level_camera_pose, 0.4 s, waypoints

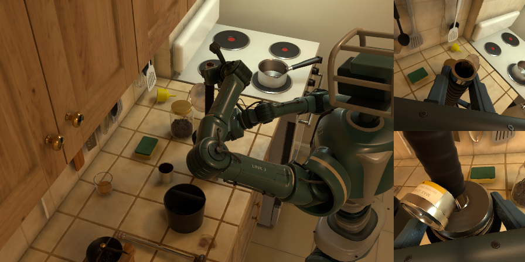R 45 1146 1253, -89 46 2, 2 -1 100, 92. L 40 884 1251, -36 52 78, 91 -1 43, 29. Base. Camera 1329, 0 67 74, 100 0 0
R511787563411546502502499600092 L510721563464552578591499543029 B500500500

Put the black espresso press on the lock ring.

R511787563411546502502499600079 L510720563464552578591499542011
